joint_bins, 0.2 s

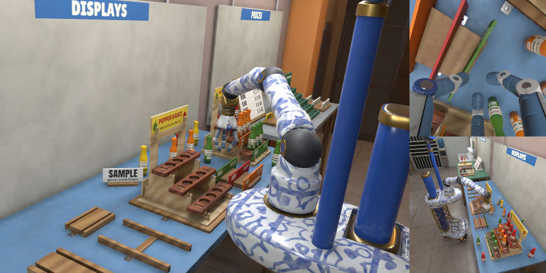R joints 56 62 19 55 -18 65 -39, 481 -452 144, 1 1 -100, 100 1 1, 29, tips 0 -23 146, 20 11 146, -20 11 147. Torso joints 593. Base. Camera -145 1007 715, 42 -85 -32, -88 -47 9

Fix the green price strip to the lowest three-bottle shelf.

128 142 124 119 126 123 124 52 128 128 128 128 128 128 128 128 128 128 128 128 128
